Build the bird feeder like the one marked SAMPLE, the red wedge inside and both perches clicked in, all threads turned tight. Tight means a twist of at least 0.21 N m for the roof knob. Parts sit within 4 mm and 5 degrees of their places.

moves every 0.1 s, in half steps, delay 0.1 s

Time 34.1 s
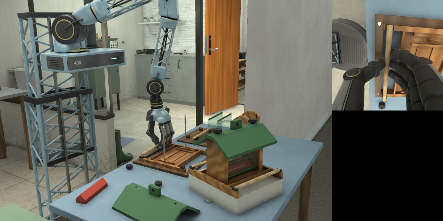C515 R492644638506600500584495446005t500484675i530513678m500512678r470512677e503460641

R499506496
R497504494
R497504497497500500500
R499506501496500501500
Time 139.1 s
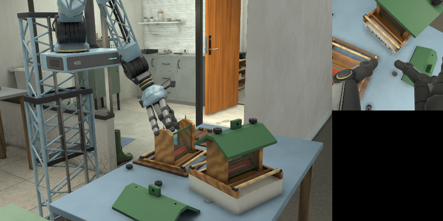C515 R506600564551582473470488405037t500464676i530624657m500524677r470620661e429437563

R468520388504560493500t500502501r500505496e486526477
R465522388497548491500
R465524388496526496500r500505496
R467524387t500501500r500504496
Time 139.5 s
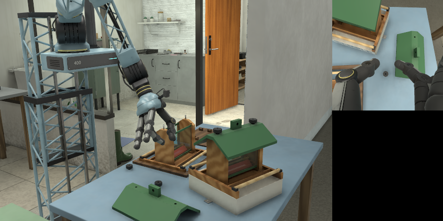C515 R499605538540581458432496427036t500469676i530624658m500528678r470622660e423444556

R468528388497500500500r500502498
R468534391
R468546397
R475552412
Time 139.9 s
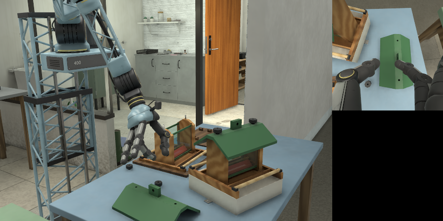C515 R492611515540581457431495428035t500469676i530623658m500528678r470624657e415451549

R482554442
R490544470
R496524490
hold
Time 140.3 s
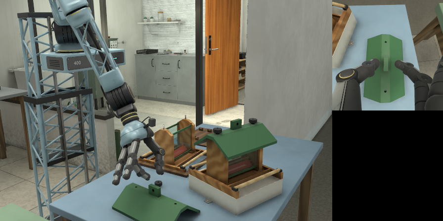C515 R489620505540581457431495428035t500469676i530623658m500528678r470624657e412460545

R501500501
hold
hold
hold
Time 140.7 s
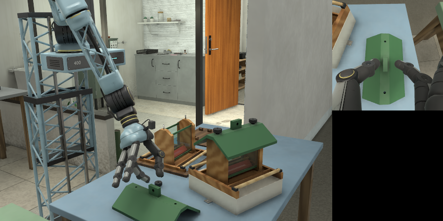C515 R489621504540581456431495428035t500469676i530623658m500528678r470624657e412461544

hold
hold
R501498501
hold
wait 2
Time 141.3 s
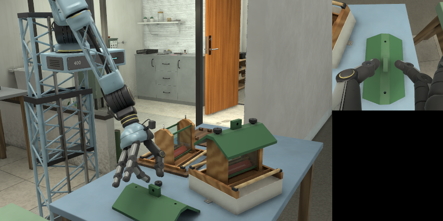C515 R489621505540581456431495428035t500469676i530623658m500528678r470624657e412461544

R500516500
R501532501
R501550501501498501500
R503552500
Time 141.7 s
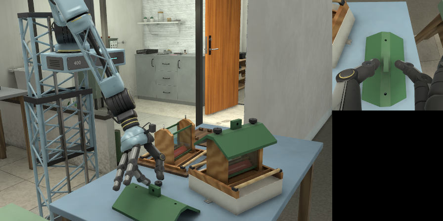C515 R489625505540581456431495428035t500469676i530623658m500528678r470624657e412463543

R501548501
R500534500
R500518500
hold
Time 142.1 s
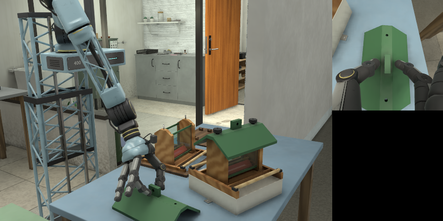C515 R490634505539581457432495427035t500469676i530623658m500528678r470624657e413472541

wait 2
Rt500504500m500496500
Rt500505500m500495500
Rt500505500m500495500
Rt500505500m500495500
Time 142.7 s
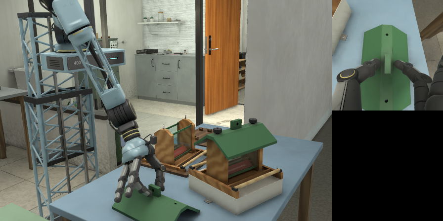C515 R490634505540581457432495427030t500472676i530623658m500525678r470624657e413473541

Rt500505500m500495500
Rt500505500m500495500
Rt500505500m500494500
Rt500505500m500494500
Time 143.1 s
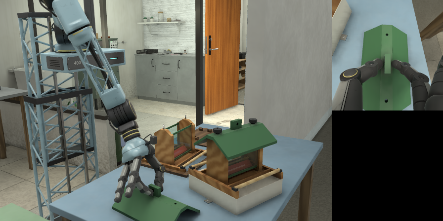C515 R490634505540581457432495427019t500477676i530623658m500519678r470624657e413473541

Rt500505500m500494500
Rt500505500m500494500
Rt500505498i500501499m500491496r500499501
Rt500517492i500498502m500473486r500494505
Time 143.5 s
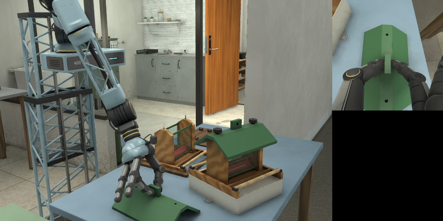C515 R490634505540581457432495427009t500482676i530623658m500514679r470624657e413473541

Rt500528485i500494505m500458473r500493506
Rt500531483i500491507m500456470r500492506
R500486500t500531483i500491507m500455470r500492506
R500462500i500494505m500456471r500492506
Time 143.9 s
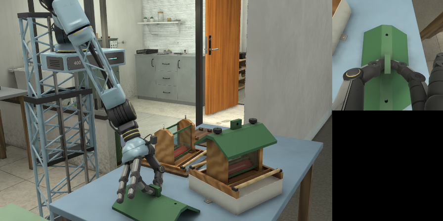C515 R490634505539581457432495427005t500484675i530612668m500512677r470615664e413472541

R500428500i500497502r500492505
R500400503t500530484r500492505
R500384506i500498501r500492505
R501380510i500497502r500492505
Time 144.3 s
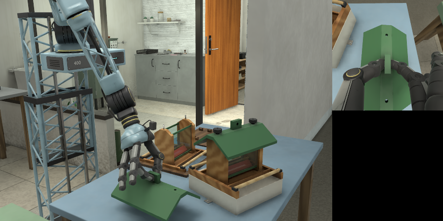C515 R490616505540581457432495427005t500484675i530608670m500512677r470606671e412456547

R503380514i500497502r500492505
R504380518i500497502r500494503
R506380523500496500500
R505382528500492500500
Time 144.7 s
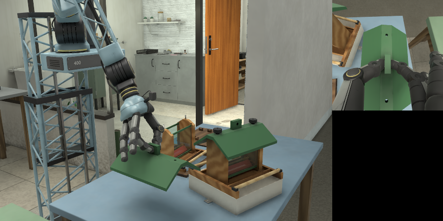C515 R490595508540581457432495427005t500484675i530605672m500512677r470598675e412439556

R505386537500484500500r500498501
R507390547500478500500
R509396561500472500500
R511406571501470501500
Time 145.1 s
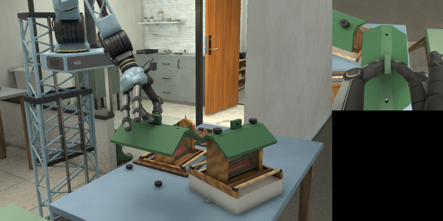C515 R492573516544581461441494420005t500484675i530605672m500512677r470596676e408420570

R515420584503466500500
R518434595501464499500
R518448603501462499500
R519456608500462500500
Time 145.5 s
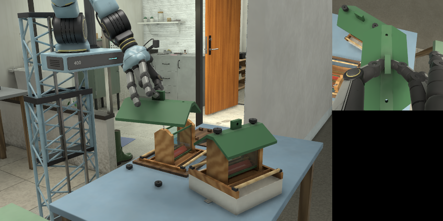C515 R495556536552581474463494407005t500484675i530605672m500512677r470596676e397406584

R522462610501460499500
R522462610501458499500
R519462610501456499500
R519462610501456499500
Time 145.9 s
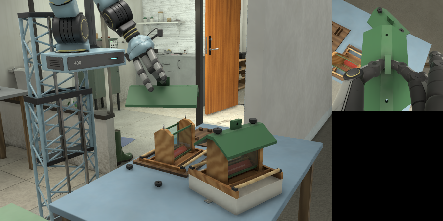C515 R499549556557581487486493401005t500484675i530605672m500512677r470596676e391403588

R522464610503458500500
R522464608503458500500
R522466608501456499500
R522472610501456499500
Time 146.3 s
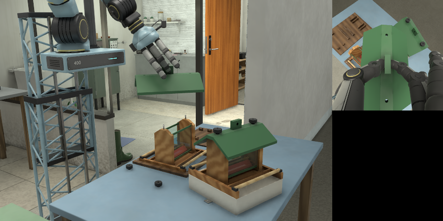C515 R503541581558582505519493402005t500484675i530605672m500512677r470596676e385401592

R522494610501458499500
R523522606503458500500
R521556592503458500500
R516582574503460500500
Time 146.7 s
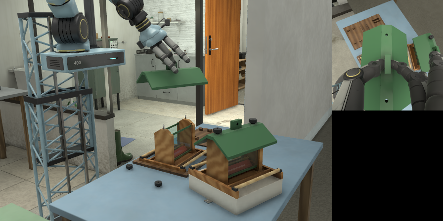C515 R507543600554582519542493410005t500484675i530605672m500512677r470596676e387403589

R511600554501462499500
R508610540501464499500
R507614527500466500500
R504616518500468500500
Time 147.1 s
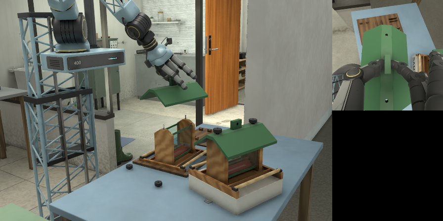C515 R510567611547581535566493426005t500484675i530605672m500512677r470596676e404423566

R503614511500470500500
R500614506499474501500
R500598500499480501500
R501576501499488501500
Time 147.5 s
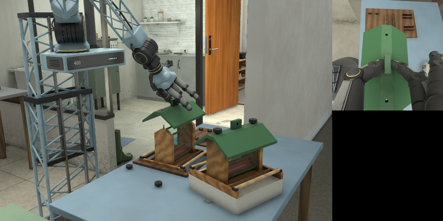C515 R510587613540581542578493438005t500484675i530605672m500512677r470596676e413439556

R500546500
hold
hold
hold
